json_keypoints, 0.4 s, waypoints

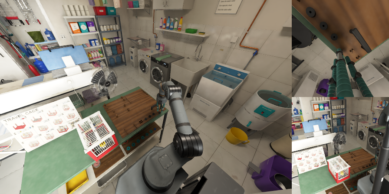R 446 -424 66, 0 0 -100, 100 0 0, 36. Base. Camera 6 117 847, 59 -47 -66, -62 -78 0
{"arm": {"points": [445.9, -424.4, 185.6, 417.8, -424.4, 65.6, 473.5, -424.4, 65.5]}, "base": [0.0, 0.0, 0.000]}

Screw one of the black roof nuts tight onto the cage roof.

{"arm": {"points": [445.6, -422.0, 144.3, 417.5, -422.0, 24.4, 473.2, -422.0, 24.3]}, "base": [0.0, -0.1, 0.000]}
